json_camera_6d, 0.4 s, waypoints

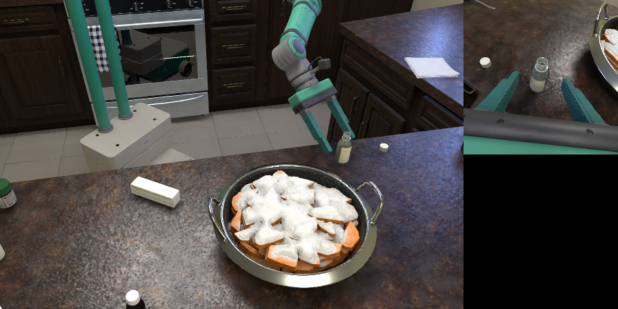R 287 -34 1094, 48 88 -5, -78 40 -48, 83. Camera 733, -1 -77 -64
{"arm": {"position": [0.287, -0.034, 1.094], "rotation": [0.400, -0.268, -0.877, -0.781, 0.401, -0.479], "gripper": 0.083}}

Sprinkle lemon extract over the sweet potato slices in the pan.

{"arm": {"position": [0.300, -0.011, 1.093], "rotation": [0.399, -0.271, -0.876, -0.781, 0.401, -0.479], "gripper": 0.083}}
